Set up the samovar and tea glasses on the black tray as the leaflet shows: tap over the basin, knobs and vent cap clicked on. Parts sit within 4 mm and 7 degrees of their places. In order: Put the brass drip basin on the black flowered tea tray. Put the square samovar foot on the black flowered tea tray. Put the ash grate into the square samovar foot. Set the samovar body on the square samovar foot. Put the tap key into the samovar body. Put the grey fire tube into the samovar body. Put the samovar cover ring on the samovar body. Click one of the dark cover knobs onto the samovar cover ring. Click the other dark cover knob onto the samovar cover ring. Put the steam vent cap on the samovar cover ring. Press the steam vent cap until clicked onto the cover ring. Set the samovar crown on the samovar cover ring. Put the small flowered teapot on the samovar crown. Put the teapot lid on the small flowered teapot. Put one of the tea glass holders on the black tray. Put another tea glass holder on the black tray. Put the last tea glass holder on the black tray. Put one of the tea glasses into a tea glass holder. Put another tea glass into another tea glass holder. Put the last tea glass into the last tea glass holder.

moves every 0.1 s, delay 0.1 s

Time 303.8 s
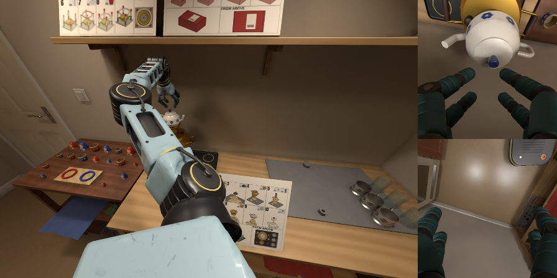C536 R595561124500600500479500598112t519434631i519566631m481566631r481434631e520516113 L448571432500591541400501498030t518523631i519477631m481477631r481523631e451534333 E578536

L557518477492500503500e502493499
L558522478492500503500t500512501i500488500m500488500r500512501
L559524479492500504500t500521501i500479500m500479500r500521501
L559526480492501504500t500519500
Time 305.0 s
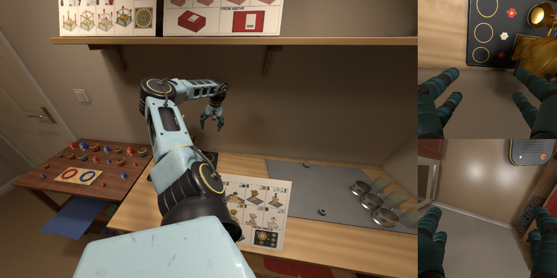C536 R595561124500600500479500598112t519434631i519566631m481566631r481434631e520516113 L505598411486598515401486501071t518544631i519456631m481457631r481543632e465535343 E578536

L515550493
L507538496
L502522497
hold
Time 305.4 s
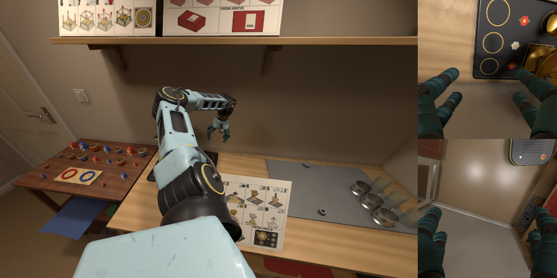C536 R595561124500600500479500598112t519434631i519566631m481566631r481434631e520516112 L512614408484598511401483502071t518544631i519456631m481457631r481543632e471540347 E578536

hold
hold
hold
hold
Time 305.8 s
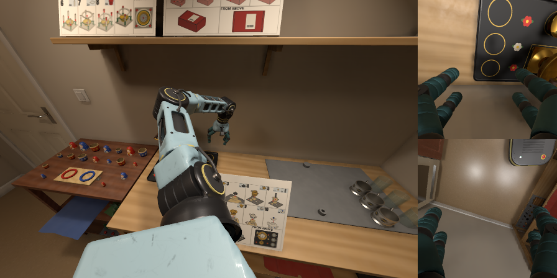C536 R595561124500600500479500598112t519434631i519566631m481566631r481434631e520516113 L512617408484598512401484502071t518544631i519456631m481457631r481543632e471541348 E578536

B506498497
B516496493
B528493488
B538490483
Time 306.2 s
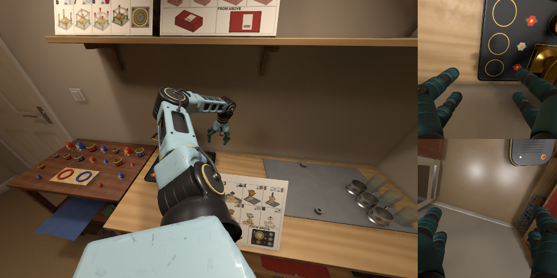C536 R595561124501600500479500598112t519434631i519566631m481566631r481434631e522516112 L513617408485598512401485502071t518544631i519456631m481457631r481543632e474541347 E578536

B546487479
B551485477
L500499499 B555484475
B556484474
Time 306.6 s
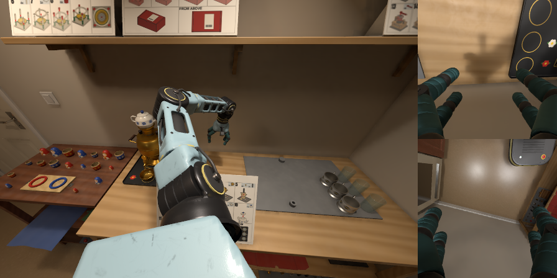C536 R595561123500600500479500598112t519434631i519566631m481566631r481434631e517516113 L512617408484598512401484502071t518544631i519456631m481457631r481543632e467541347 E578536

B554485475
B549486477
B543488480
B536491484
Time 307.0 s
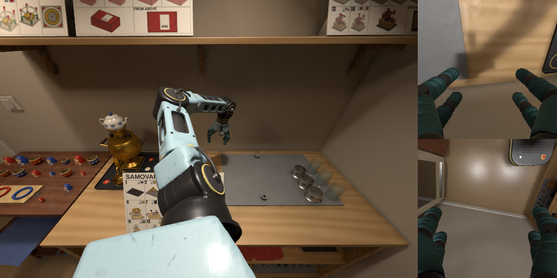C536 R594561124500600500479500598112t519434631i519566631m481566631r481434631e517516113 L511617408484598512401484502071t518544631i519456631m481457631r481543632e467541347 E578536

B526493489
B514496494
B506499497
B509501496
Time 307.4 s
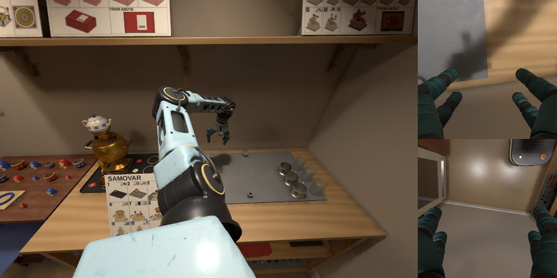C536 R594562124500600500479500598112t519434631i519566631m481566631r481434631e517516113 L511616408484598512401483502071t518544631i519456631m481457631r481543632e469540347 E578536

B519501492
B530501488
B539501485
B547502482
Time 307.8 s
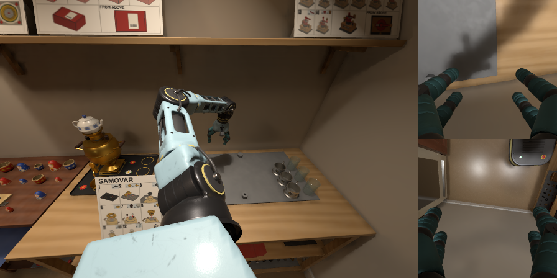C536 R595561124500600500479500598112t519434631i519566631m481566631r481434631e521516112 L513616408485598512401485502071t518544631i519456631m481457631r481543632e471541347 E578536

B552502480
B555501478
B556501478
B556502478
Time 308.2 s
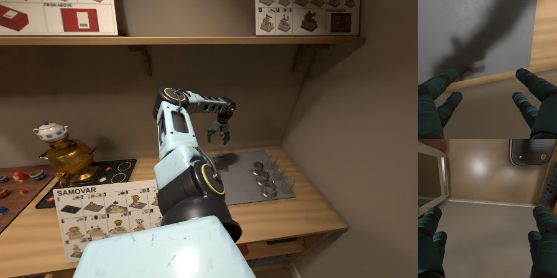C536 R595561124500600500479500598112t519434631i519566631m481566631r481434631e518516112 L512617408484598512401484502071t518544631i519456631m481457631r481543632e467541346 E578536

B552502480
B546501482
B539501484
B531501488
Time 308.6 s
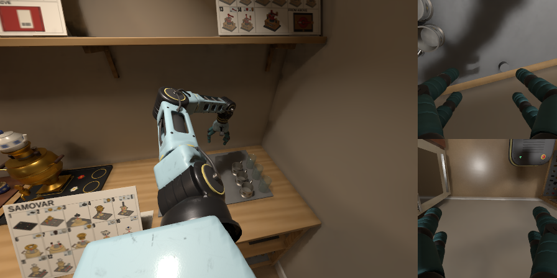C536 R594561124500600500479500598112t519434631i519566631m481566631r481434631e517516112 L511617408484598511401484502071t518544631i519456631m481457631r481543632e467541346 E578536

B520501492
B509500496
hold
hold
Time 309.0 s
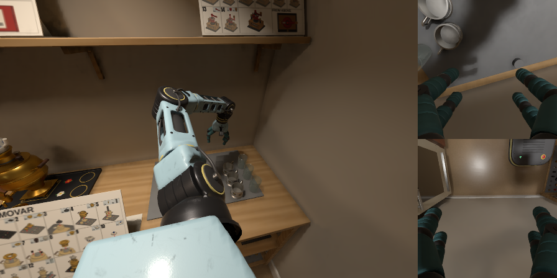C536 R594561124500600500479500598112t519434631i519566631m481566631r481434631e518516112 L511617408484598512401484502071t518544631i519456631m481457631r481543632e469540347 E578536

hold
hold
hold
hold
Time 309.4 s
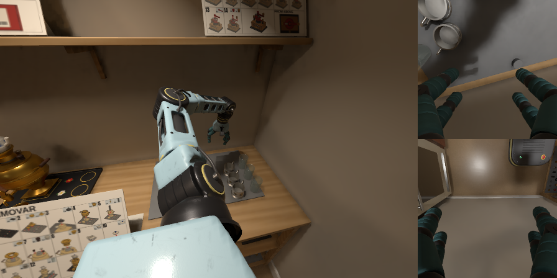C536 R595561124500600500479500598112t519434631i519566631m481566631r481434631e520516113 L512617408484598512401484502071t518544631i519456631m481457631r481543632e472541348 E578536

hold
hold
hold
hold
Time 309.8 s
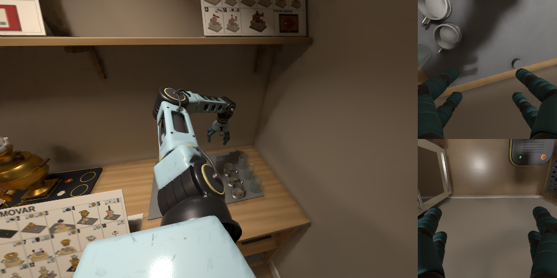C536 R595561124500600500479500598112t519434631i519566631m481566631r481434631e520516113 L512617408484598512401484502071t518544631i519456631m481457631r481543632e471541348 E578536

hold
R500502499 L500501499
R499507499e500507500 L499507499e500507500
R499516499e500516500 L499515499e500516500
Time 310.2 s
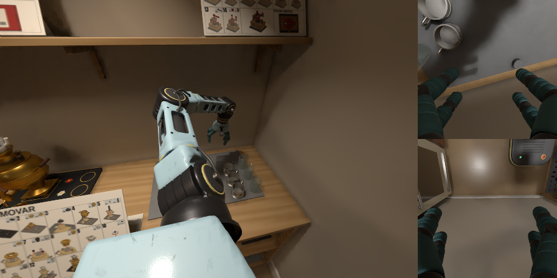C536 R595562124500600500479500598112t519434631i519566631m481566631r481434631e520516112 L512617408484598512401484502071t518544631i519456631m481457631r481543632e471541348 E578536

R499524499e500524500 L499524499e500524500
R499530499e500528499 L499529500e501527500
R499531499e499528499 L499530500e501528500
R499527499e500526500 L499526499e500527500
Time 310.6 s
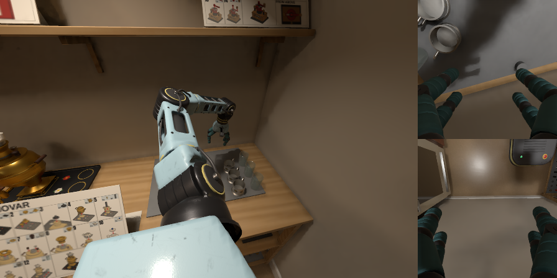C536 R595562124500600500479500598112t519434631i519566631m481566631r481434631e520515112 L512618408484598512401484502071t518544631i519456631m481457631r481543632e472540348 E578536

R499518499e500522501 L499518499e499522499
hold
hold
hold
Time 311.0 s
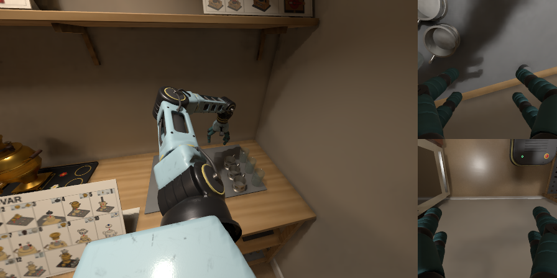C536 R595561124500600500479500598112t519434631i519566631m481566631r481434631e520516112 L512617408484598512401484502071t518544631i519456631m481457631r481543632e471541347 E578536

hold
L507502496499500501500
L516505493498500501500
L528516488496500502500
L537529485495500503500
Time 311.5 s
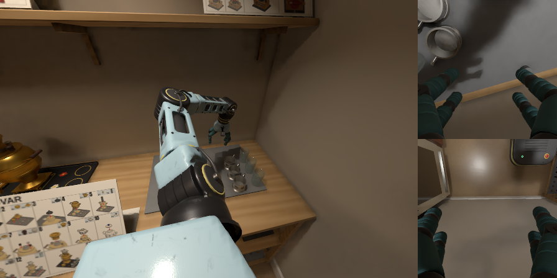C536 R595561124500600500479500598112t519434631i519566631m481566631r481434631e520516113 L513617408484598511401483502071t518544631i519456631m481457631r481543632e473542348 E578536

L541539483494500503500
L540542483494501503500
L531539486495501503500
L520533490
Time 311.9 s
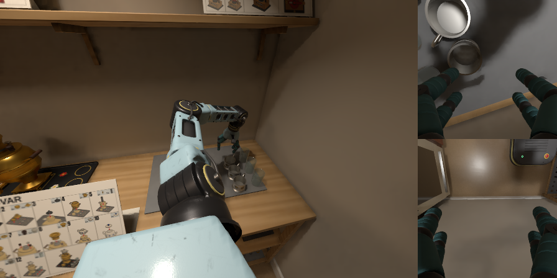C536 R595561124500600500479500598112t519434631i519566631m481566631r481434631e520516113 L527629402480598504402480504071t518544631i519456631m481457631r481544632e482554352 E578536

L510521494499500501500
L504510497
hold
hold
